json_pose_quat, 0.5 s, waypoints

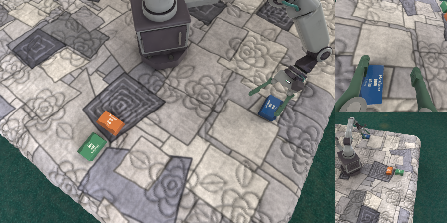R 378 323 73, 38 -59 -72, -83 -56 3, 100. Camera 564 -63 696, -34 4 -94, 18 98 -3
{"arm": {"position": [0.378, 0.323, 0.073], "rotation": [0.186, 0.821, -0.429, 0.327], "gripper": 0.100}}

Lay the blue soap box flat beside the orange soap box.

{"arm": {"position": [0.368, 0.401, 0.077], "rotation": [0.151, 0.859, -0.355, 0.337]}}
